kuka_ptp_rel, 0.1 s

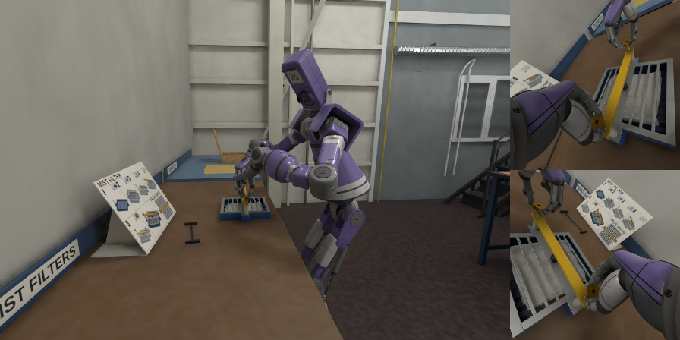R joints 49 52 -41 131 44 -74 29, 415 -135 124, 0 0 -100, 87 50 0, 24, tips 15 26 124, 24 65 125, 5 64 125, -10 43 56. L joints 50 53 -40 126 57 -69 10, 417 133 125, 0 0 -100, -71 71 0, 24, tips 15 -25 124, 24 -64 125, 6 -63 125, -10 -43 56. Torso joints 486. Base. Camera 481 1252 465, -9 -98 -19, -100 10 0

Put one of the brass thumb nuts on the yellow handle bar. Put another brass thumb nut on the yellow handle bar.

R: PTP_REL {A1 -0.14, A2 0.04, A3 -0.04, A4 -0.15, A5 -0.07, A6 0.23, A7 -0.10}
R: GRIP(9.2)
L: PTP_REL {A1 -0.21, A2 -0.01, A3 -0.09, A4 -0.24, A5 -0.14, A6 0.30, A7 -0.20}
L: GRIP(9.4)
